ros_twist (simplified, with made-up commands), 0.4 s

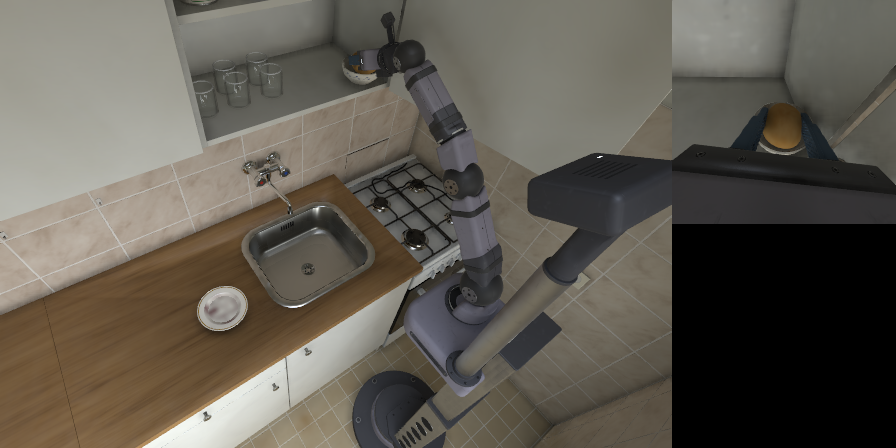R 699 -45 1610, 85 -25 -46, -28 -96 1, 59. Camera -98 654 2131, 49 -41 -77, -57 -82 7

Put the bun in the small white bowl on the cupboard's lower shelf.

twist: {linear: {x: 0.029, y: -0.008, z: -0.041}, angular: {x: 0.00, y: 0.04, z: -0.01}}
gripper: {position: 0.059}
